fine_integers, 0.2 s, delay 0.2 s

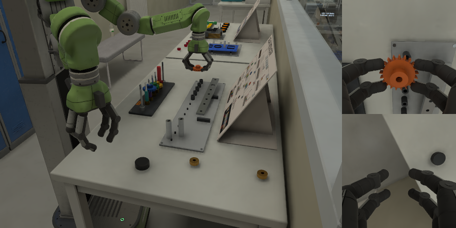R 277 -518 170, 0 0 -100, 59 80 0, 30, tips 18 -23 146, 18 23 147, -18 23 147, -18 -23 146. L 495 209 76, 0 1 -100, 98 -19 0, 40, tips 19 28 131, 18 -28 131, -18 -25 130, -18 26 130. Base. Camera 529 -1045 544, -12 86 -49, 99 12 -3
27668,-51797,16992,-9807,-29830,-17,2985,1847,-2290,14625,1842,2294,14676,-1842,2273,14651,-1842,-2268,14646,49540,20862,7598,-24188,-19968,-163,3965,1882,2770,13107,1842,-2795,13066,-1842,-2548,12982,-1842,2553,13012,0,0,0

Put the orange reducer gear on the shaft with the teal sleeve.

27656,-51761,17015,-9809,-29838,-7,2993,1847,-2299,14624,1842,2304,14671,-1842,2255,14661,-1842,-2277,14640,43756,12609,9700,-24205,-19985,-20,2520,1868,1900,12793,1842,-1509,12586,-1842,-1679,12703,-1842,1700,12726,2,-7,-1
